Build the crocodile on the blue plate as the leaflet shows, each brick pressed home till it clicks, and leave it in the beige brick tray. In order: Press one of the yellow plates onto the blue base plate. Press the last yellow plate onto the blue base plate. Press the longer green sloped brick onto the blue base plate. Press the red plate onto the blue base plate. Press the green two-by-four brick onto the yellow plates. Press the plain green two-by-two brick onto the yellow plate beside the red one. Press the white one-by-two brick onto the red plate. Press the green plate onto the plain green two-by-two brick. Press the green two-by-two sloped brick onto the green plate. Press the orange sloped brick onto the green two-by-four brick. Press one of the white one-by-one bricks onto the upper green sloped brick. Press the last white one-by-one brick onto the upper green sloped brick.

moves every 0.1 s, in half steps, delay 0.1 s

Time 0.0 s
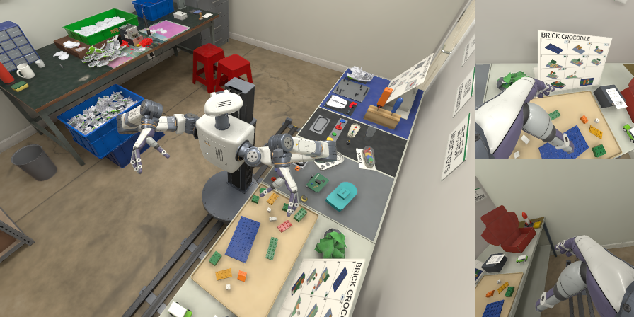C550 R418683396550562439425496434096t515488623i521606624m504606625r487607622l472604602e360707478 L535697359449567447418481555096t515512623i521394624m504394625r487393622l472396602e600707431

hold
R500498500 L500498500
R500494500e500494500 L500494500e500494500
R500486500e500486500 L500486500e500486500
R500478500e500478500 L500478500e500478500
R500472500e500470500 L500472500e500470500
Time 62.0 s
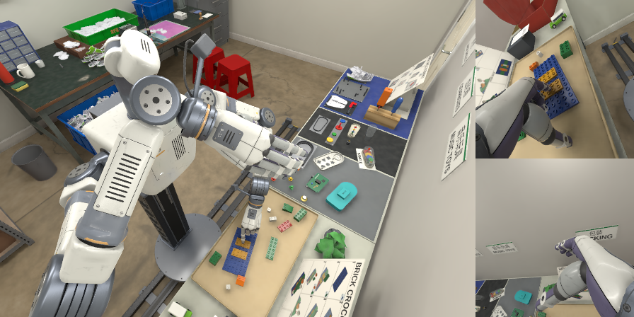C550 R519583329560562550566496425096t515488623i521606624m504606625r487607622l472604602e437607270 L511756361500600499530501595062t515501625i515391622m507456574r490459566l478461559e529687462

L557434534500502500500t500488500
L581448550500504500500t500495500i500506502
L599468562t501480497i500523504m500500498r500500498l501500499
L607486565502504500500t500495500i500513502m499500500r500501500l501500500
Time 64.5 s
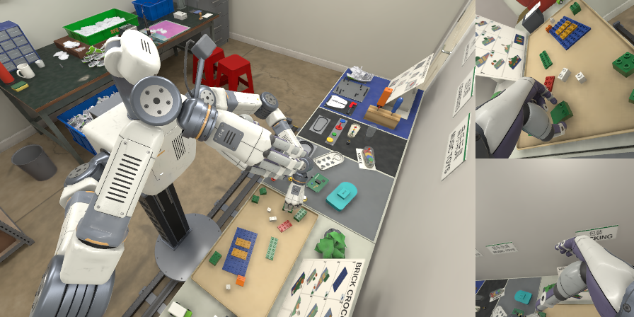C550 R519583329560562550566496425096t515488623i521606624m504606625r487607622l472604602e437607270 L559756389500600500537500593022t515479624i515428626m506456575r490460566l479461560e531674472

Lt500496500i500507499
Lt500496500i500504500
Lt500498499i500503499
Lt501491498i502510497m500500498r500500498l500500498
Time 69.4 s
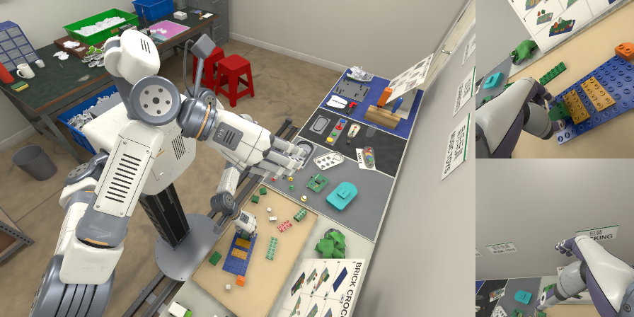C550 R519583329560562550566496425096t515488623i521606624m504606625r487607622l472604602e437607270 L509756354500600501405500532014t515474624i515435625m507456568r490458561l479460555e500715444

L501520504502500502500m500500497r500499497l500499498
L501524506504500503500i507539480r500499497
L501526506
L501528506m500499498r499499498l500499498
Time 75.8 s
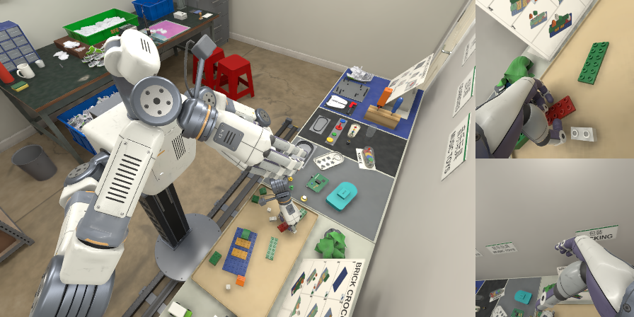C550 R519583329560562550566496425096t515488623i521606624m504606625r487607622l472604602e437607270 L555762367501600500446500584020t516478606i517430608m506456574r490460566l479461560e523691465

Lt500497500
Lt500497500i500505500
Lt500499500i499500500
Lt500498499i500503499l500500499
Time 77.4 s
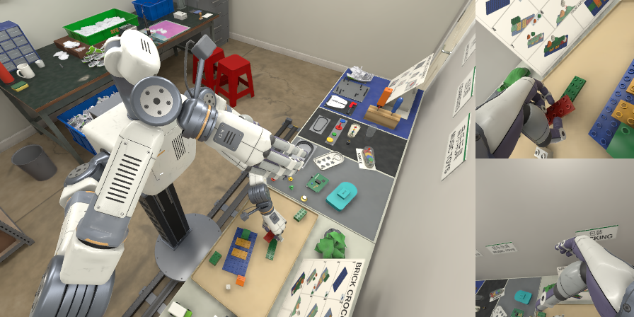C550 R519583329560562550566496425096t515488623i521606624m504606625r487607622l472604602e437607270 L535754351500600500428500570016t517475607i517433608m506456565r490460558l478459553e516704452

L405502425500468500500m500499498r500499499e440550398
L407502425502468500500
L407502425502468498500
L411504428502470498500r499498499l500499499
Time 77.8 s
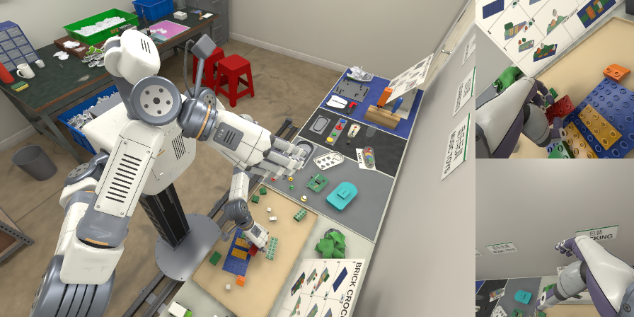C550 R519583329560562550566496425096t515488623i521606624m504606625r487607622l472604602e437607270 L517754338500600500415500553016t517475607i517433608m506455563r490459557l478459552e504714434

L418508435500474500500
L439514451500480500500
L461524469500486500500e468502460
L482524485
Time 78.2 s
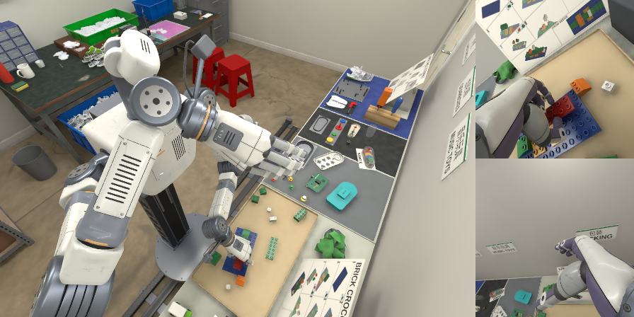C550 R519583328560562550566496425096t515488623i521606624m504606625r487607622l472604602e437607270 L501756326500600501407500537016t517475607i517433608m506455562r490457556l478458551e490718417

hold
hold
L500500500
hold
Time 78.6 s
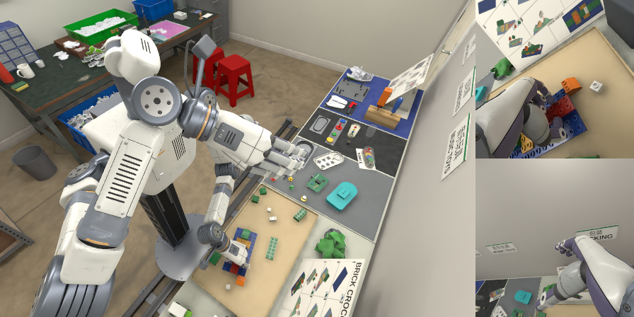C550 R519583329560562550566496425096t515488623i521606624m504606625r487607622l472604602e437607270 L499759324500600501406500534016t517475607i517433608m506455562r490457556l478458551e488718414

hold
hold
L500502502498500502500
L499502504497502504500
L499502504497502504500
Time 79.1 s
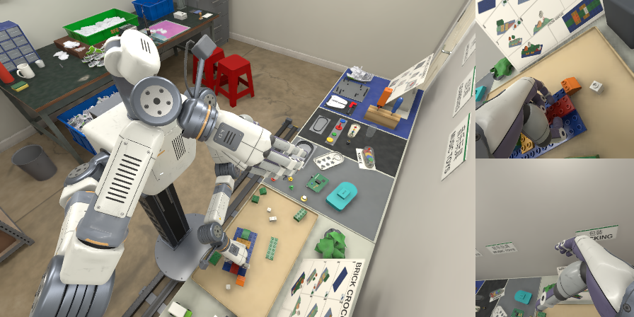C550 R519583329560562550566496425096t515488623i521606624m504606625r487607622l472604602e437607270 L499759324500600500406500534016t517475607i517433608m506455562r490457556l478458551e488718415

L499502504497504504500
L500506502
L500508502
L500506500
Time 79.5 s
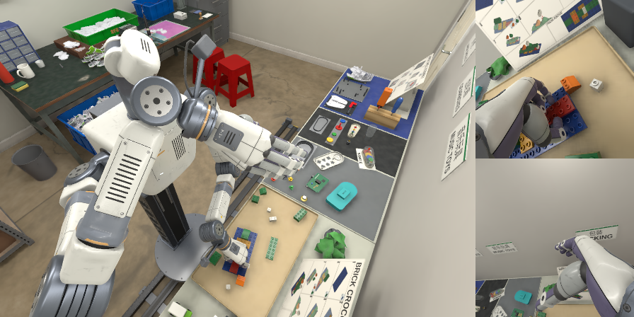C550 R519583329560562550566496425096t515488623i521606624m504606625r487607622l472604602e437607270 L499759324498600499407498536016t517475607i517433608m506455562r490457556l478458551e489718417

L500506500
hold
hold
hold
L500502500t499496498i501505498
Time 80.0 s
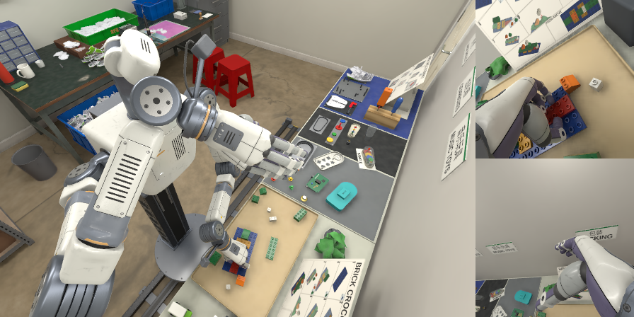C550 R519583329560562550566496425096t515488623i521606624m504606625r487607622l472604602e437607270 L499760324498600499407498536016t517475607i517433608m506455562r490457556l478458551e489718417

Lt499499499i500502499
L500504500t500501500i500499500
Lt500504500i500497500
L500502500t499506500i499495500
L500496500t499503500
L500490500t500501500i500496500m500501504r500501504l500502503
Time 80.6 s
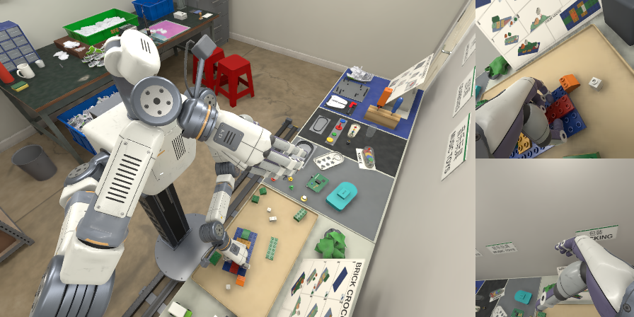C550 R519583329560562550566496425096t515488623i521606624m504606625r487607622l472604602e437607270 L499761324498600499407498536023t517480607i517430608m506455562r490457556l478458551e489718417

L500486500i500498500m500502507l500501503
L500486500t500497500i500503500m500501511r500503509l501503508
L498490498500498498500t501489500i501509500r500502508
L497494493503496496500t500492498i501507498m500500504r500501504l501501504
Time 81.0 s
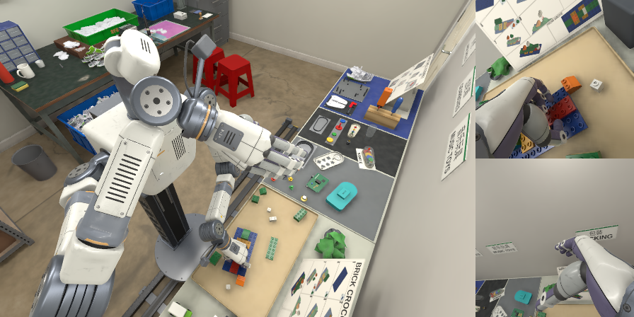C550 R519583329560562550566496425096t515488623i521606624m504606625r487607622l472604602e437607270 L498758325498600499407498536021t517479607i517429608m506457571r490460562l478461556e489718417

L495498493503496496500t501495499i501505500m500500502r500500502l500500502
Lt500497499i500503499
L498504500t501494497i502510496m500500498r500500499l500500499
L500510500t500500501i500503500m500499500r500500501l501500500
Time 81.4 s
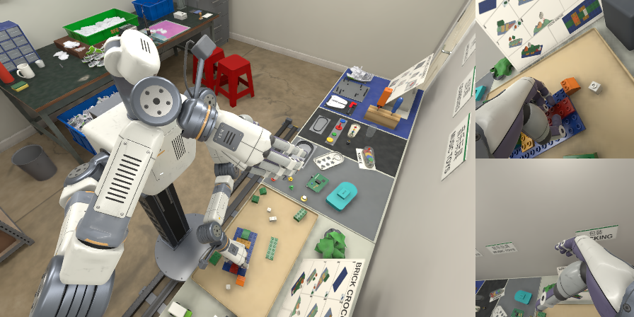C550 R519583329560562550566496425096t515488623i521606624m504606625r487607622l472604602e437607270 L498758324500600500406500534009t517470606i518436607m506457574r490460566l478461559e488718415

L500512502t500499501
L502514502t500496499i500503500m499500500r500499500l501500500
L500514502502500500500t501488494i502511495m500500497r500500497l500500498
L501518504t501493497i501506498l501500497
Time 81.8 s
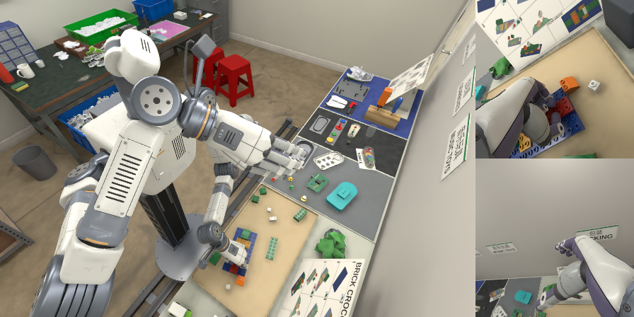C550 R519583329560562550566496425096t515488623i521606624m504606625r487607622l472604602e437607270 L498759324500600500406500534002t518466605i519442605m506456573r490460566l479461559e487718415

L499518504504500501500t500498500i500501501m500500497r500500497
L499520506t499503503i499495504m500500497r500500497l501499497
L499524506504500501500t499504504i499494505m500500497r500500497
L501528508t499505504i498494505m500500497r500500497l500500498
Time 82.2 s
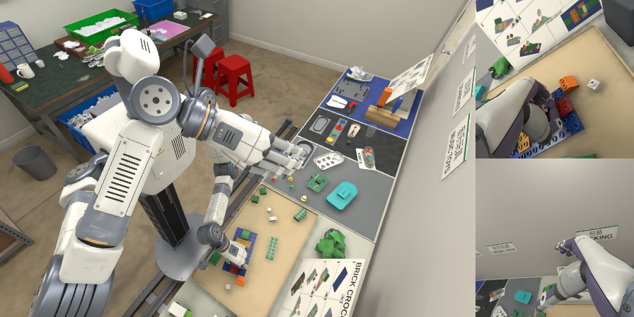C550 R519583329560562550566496425096t515488623i521606624m504606625r487607622l472604602e437607270 L498761324500600500406500534000t519460602i520447602m506456569r490460562l479461555e487718415

L501532508506500501500t499506504i498493505r500499498l500499499
L500536510r500499499
L500538510t499506504m500500502r500499501l500500501
L502540511508498503500m500500503r500500502l500501502
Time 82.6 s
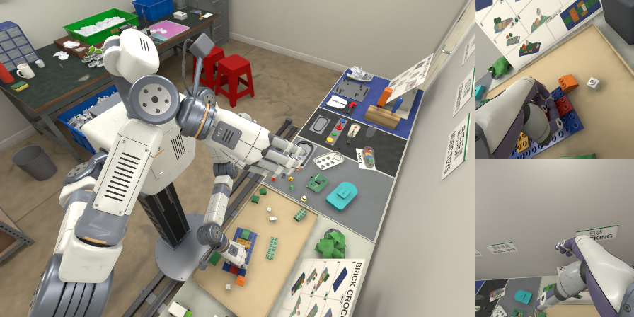C550 R518583329560562550566496425096t515488623i521606624m504606625r487607622l472604602e437607270 L498761324501600500406501534000t519460601i520446601m506456567r490459560l479459554e487718415

L502542511t499507505i498493507m500500503r500500503l500501503
Lm500500503
L503502496500500500500r500500502
Li498492508m500500502l500500501
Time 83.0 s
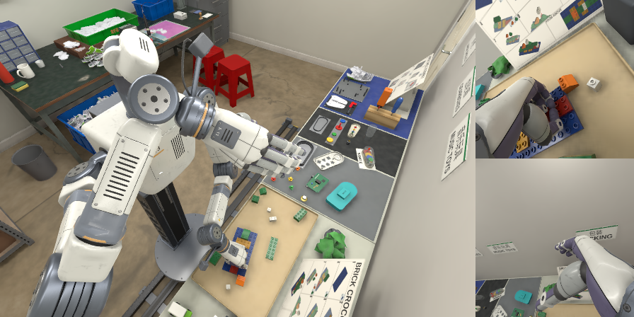C550 R518583329561562550566495425096t515488623i521606624m504606625r487607622l472604602e437607270 L498761324500600501406500534000t519461600i520447600m506456571r490459563l479461557e487718415

hold
R502500498 Lr500500501
hold
Ll501500501
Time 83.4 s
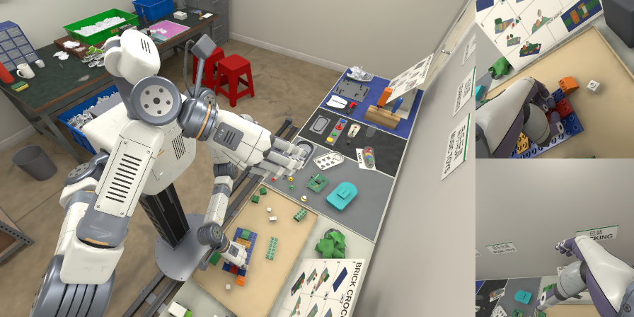C550 R519583329560562550566496425096t515488623i521606624m504606625r487607622l472604602e437607270 L498760323500600500406500534002t517466604i519442605m506456572r490459564l478461557e487719415

L502504502
L502492502
L502474502m500500501
L502456500t500501501m500500502r500500502l500500501
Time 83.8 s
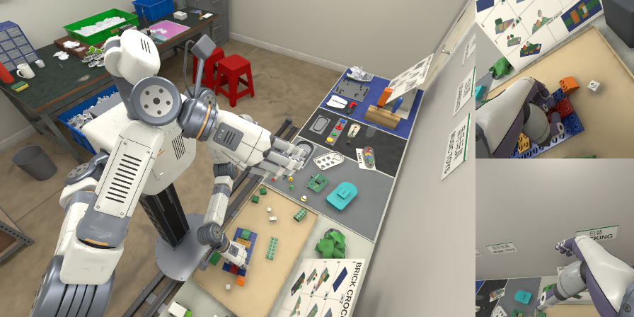C550 R519583329560562550566496425096t515488623i521606624m504606625r487607622l472604602e437607270 L498760323500600500406500534004t518467606i518440607m506456572r490459564l479461558e487718415

L500446500
L500452500
L500468500
L500484500
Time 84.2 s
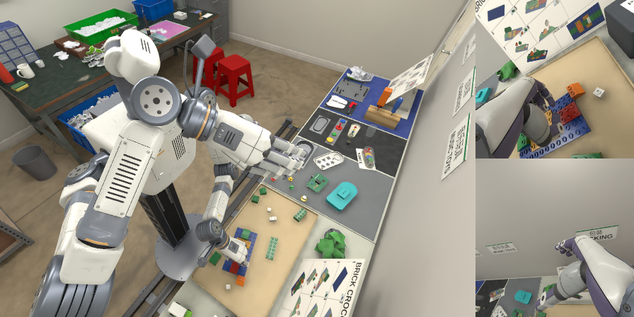C550 R519583329560562550566496425096t515488623i521606624m504606625r487607622l472604602e437607270 L498750323500600500406500534005t518467606i518439608m507457574r490459566l479461559e487718413

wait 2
L500500500
hold
Lt500503504i499496505
Lt500513513i497484514
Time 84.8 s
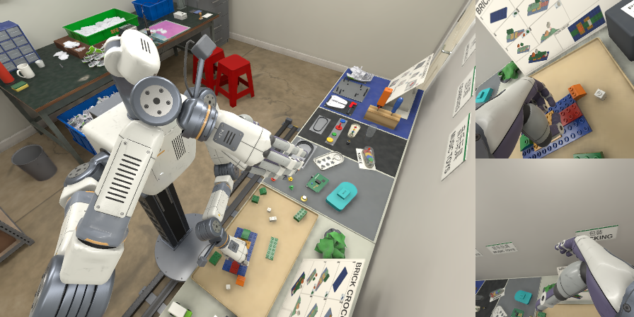C550 R519583329560562550566496425096t515488623i521606624m504606625r487607622l472604602e437607270 L498749324500600501406500534005t518467606i518439608m507456574r490459566l479461559e487718413

Lt501527518i497467517
Lt500538513i498462510
Lt498529505i500475502
Lt497518499i501488498
